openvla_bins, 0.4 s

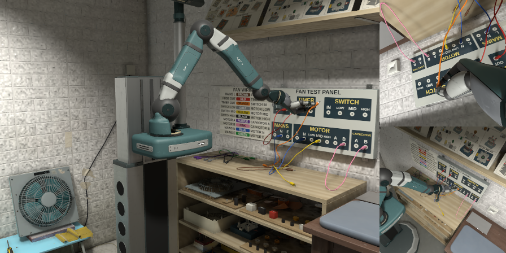R 535 -91 1484, 95 -8 -30, 29 52 80, 0, tips 15 37 124, 16 58 125, 6 45 62. Base. Camera 457, -1 -99 -14

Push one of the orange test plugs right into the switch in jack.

133 129 138 84 107 157 0 128 123 130 127 133 131 128 128 128 128 128 128
